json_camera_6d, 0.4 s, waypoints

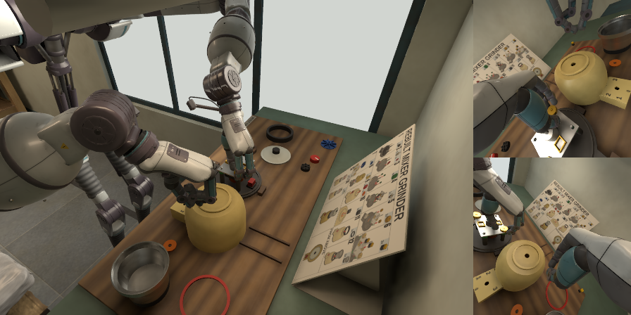R -90 97 578, 2 78 62, 100 -2 -1, 0, tips 23 47 149, 25 66 150, 9 54 90. L 2 37 787, 1 78 62, -49 -54 69, 26, tips 22 -35 153, 34 -81 155, 9 -81 154. Base. Camera 629, -2 -78 -62
{"right": {"position": [-0.090, 0.097, 0.578], "rotation": [-0.007, -0.622, 0.783, 1.000, -0.021, -0.008], "gripper": 0.000, "thumb": [0.023, 0.047, 0.149], "index": [0.025, 0.066, 0.150], "middle": [0.009, 0.054, 0.090]}, "left": {"position": [0.002, 0.037, 0.787], "rotation": [-0.871, 0.316, -0.377, -0.492, -0.537, 0.685], "gripper": 0.026, "thumb": [0.022, -0.035, 0.153], "index": [0.034, -0.081, 0.155], "middle": [0.009, -0.081, 0.154]}, "base": [0.000, 0.000, 0.000]}

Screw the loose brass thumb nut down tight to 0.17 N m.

{"right": {"position": [-0.082, 0.113, 0.558], "rotation": [0.050, -0.603, 0.796, 0.999, 0.017, -0.050], "gripper": 0.016, "thumb": [0.021, 0.033, 0.153], "index": [0.023, 0.083, 0.155], "middle": [0.008, 0.054, 0.093]}, "left": {"position": [0.001, 0.012, 0.768], "rotation": [-0.870, 0.317, -0.377, -0.493, -0.536, 0.685], "gripper": 0.027, "thumb": [0.021, -0.034, 0.154], "index": [0.034, -0.082, 0.154], "middle": [0.009, -0.081, 0.154]}, "base": [0.000, 0.000, 0.000]}
